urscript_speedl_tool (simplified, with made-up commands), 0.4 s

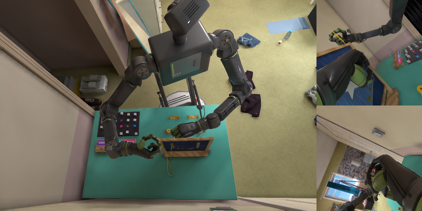R -102 762 186, 78 -22 59, 62 12 -78, 0, tips 18 37 106, 21 52 108, 7 45 63, -10 43 56, -22 41 51. L -50 1000 263, -66 70 -26, 69 71 16, 5, tips 18 -32 107, 18 -62 108, 6 -43 74, -10 -40 66, -21 -39 60. Base. Camera 1206, -13 91 41, 99 14 0

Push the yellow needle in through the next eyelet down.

right: speedl(in_tool([0.001, -0.002, 0.004, 0.00, 0.00, 0.00]), a=5)
right: rq_move(255)
right: set_thumb([0.000, 0.000, 0.000])
right: set_index([0.000, 0.000, 0.000])
right: set_middle([0.000, 0.000, 0.000])
right: set_ring([0.000, 0.000, 0.000])
right: set_little([0.000, 0.000, 0.000])
left: speedl(in_tool([-0.001, 0.001, 0.000, 0.00, 0.00, 0.00]), a=5)
left: rq_move(241)
left: set_thumb([0.000, 0.000, 0.000])
left: set_index([0.000, 0.000, 0.000])
left: set_middle([0.000, 0.000, 0.000])
left: set_ring([0.000, 0.000, 0.000])
left: set_little([0.000, 0.000, 0.000])
set_base([0.000, 0.000, 0.000])
